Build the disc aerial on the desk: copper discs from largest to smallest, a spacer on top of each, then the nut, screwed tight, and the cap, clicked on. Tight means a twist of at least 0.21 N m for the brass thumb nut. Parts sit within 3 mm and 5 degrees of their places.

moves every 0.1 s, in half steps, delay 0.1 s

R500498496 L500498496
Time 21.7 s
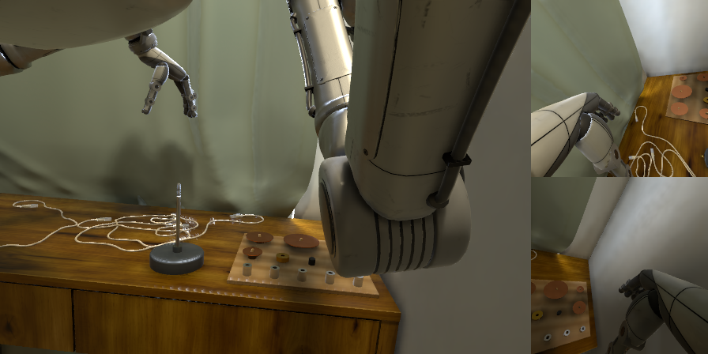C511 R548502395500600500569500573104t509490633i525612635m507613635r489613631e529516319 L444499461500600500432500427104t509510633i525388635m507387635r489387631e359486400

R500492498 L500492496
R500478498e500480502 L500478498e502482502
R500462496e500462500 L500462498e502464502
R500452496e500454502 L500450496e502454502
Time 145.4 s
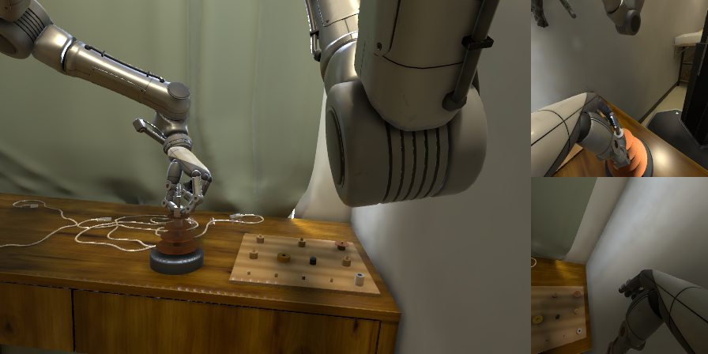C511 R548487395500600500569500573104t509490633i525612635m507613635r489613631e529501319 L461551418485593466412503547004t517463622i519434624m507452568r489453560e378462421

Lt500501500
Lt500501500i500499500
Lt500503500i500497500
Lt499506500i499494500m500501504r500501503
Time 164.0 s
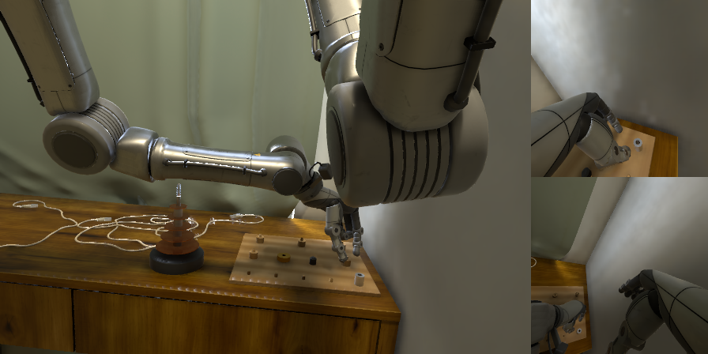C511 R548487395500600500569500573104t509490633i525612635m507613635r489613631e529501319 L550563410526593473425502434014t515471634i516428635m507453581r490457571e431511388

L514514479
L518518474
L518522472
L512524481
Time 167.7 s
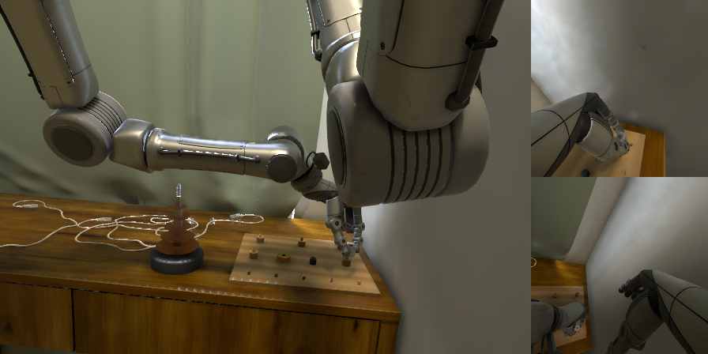C511 R548487395500600500569500573104t509490633i525612635m507613635r489613631e529501319 L544555406522593470415503447004t516463634i517435635m507451568r489454560e424506397

L428432509498536502500t500487496
L428430509498538502500t500487496
L429428511498538500500t500486496
L426430509498536502500t500486496
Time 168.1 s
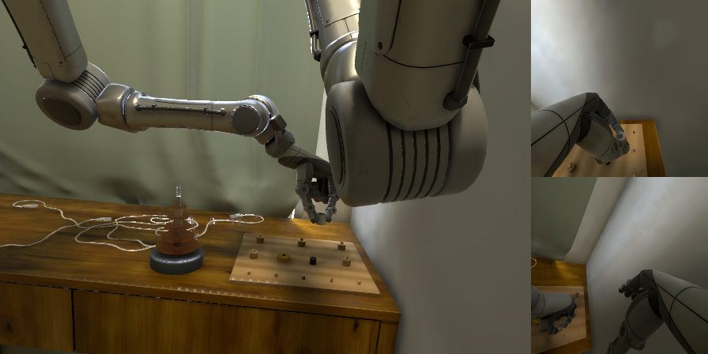C511 R548487395500600500569500573104t509490633i525612635m507613635r489613631e529501319 L529540408513593466404502471004t516463634i517435635m507451568r489454560e410490415

L426432509498536502500t500486496
L425440509498538502500t500486496
L421450509498536502500t500486495
L411462512498532500500t500486495
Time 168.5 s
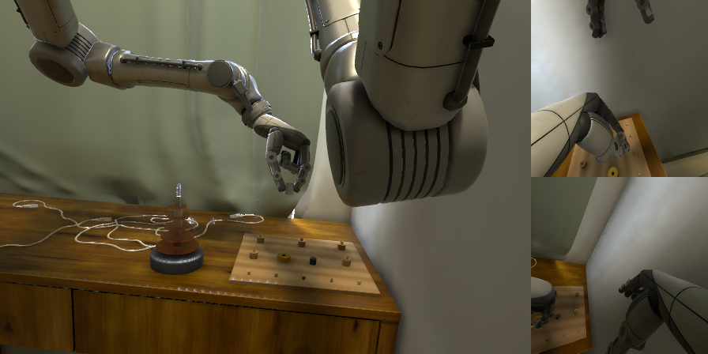C511 R548487395500600500569500573104t509490633i525612635m507613635r489613631e529501319 L512528410502593464400501497004t516463634i517435635m507451568r489454560e398469427

L403474513498530500500t500486495
L399486513498530502500t500487496
L399494513498530502500t500487496
L399496513498528502500t500487496
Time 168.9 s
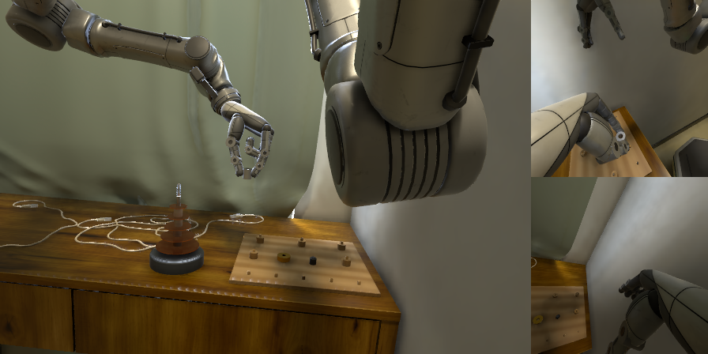C511 R548487395500600500569500573104t509490633i525612635m507613635r489613631e529501319 L490525414494593464402502519004t516463634i517435635m507451568r489454560e385454429

L399498513498528502500t500486496
L401498513498528502500t500486496
L407500511498526502500t500486496
L428500509498522502500t500486495
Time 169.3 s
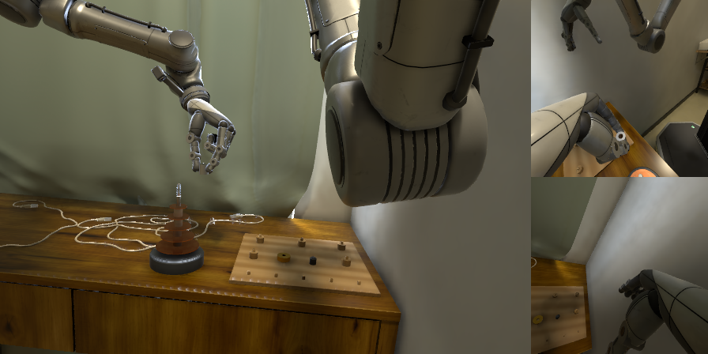C511 R548487395500600500569500573104t509490633i525612635m507613635r489613631e529501319 L468525417487593465408501538004t516463634i517435635m507451567r489454560e375444426

L452504506500516502500t500486495
L472512503500508502500t499486495
L486518499t499487496
L494520499t499487496
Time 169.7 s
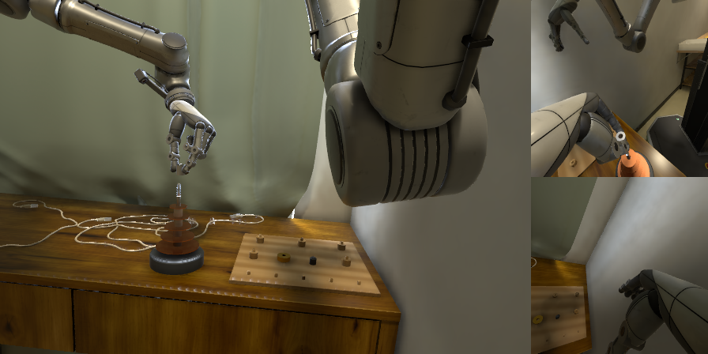C511 R548487395500600500569500573104t509490633i525612635m507613635r489613631e529501319 L461527418484593466410501544004t516463634i517435635m507451567r489454560e373444425

L498518498t499486496
L500512496t499486496
Lt499486496
Lt499486495
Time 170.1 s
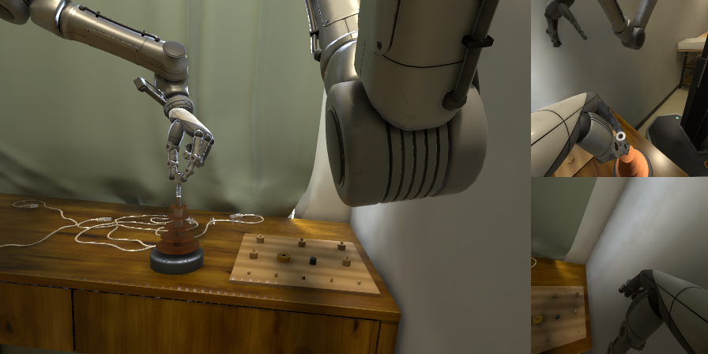C511 R548487395500600500569500573104t509490633i525612635m507613635r489613631e529501319 L461530418484593466410501545004t516463634i517435635m507451567r489454560e374446425

Lt499486495
Lt499486495
Lt499486496
Lt499487496
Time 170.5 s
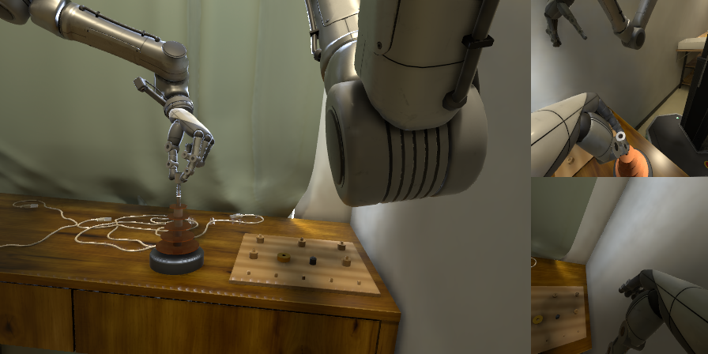C511 R548487395500600500569500573104t509490633i525612635m507613635r489613631e529501319 L461530418484593466410501545004t516463634i517435635m507451567r489454560e374446425

Lt499486496
Lt499486495
Lt499486495
L500500498t499486495
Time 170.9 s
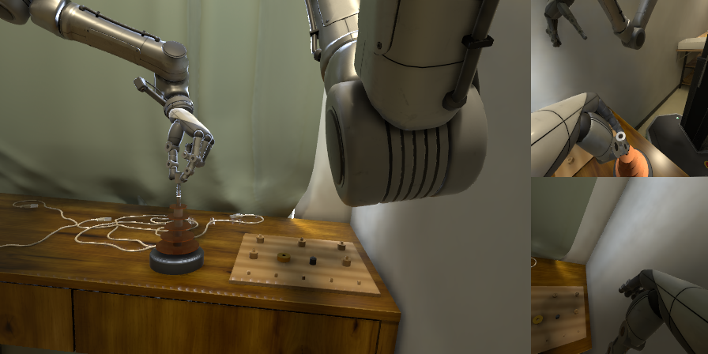C511 R548487395500600500569500573104t509490633i525612635m507613635r489613631e529501319 L461530418484593466410501545004t516463634i517435635m507451567r489454560e374446425

Lt499487496
L500504498t499487496
L500506496t499486496
Lt499486496
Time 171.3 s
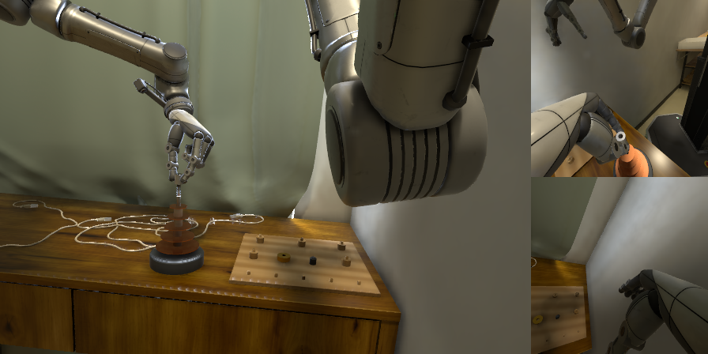C511 R548487395500600500569500573104t509490633i525612635m507613635r489613631e529501319 L461532418484593466410501544004t516463634i517435635m507451567r489454560e374447425

Lt499486496
L500498498t499486495
Lt499486495
Lt499486495
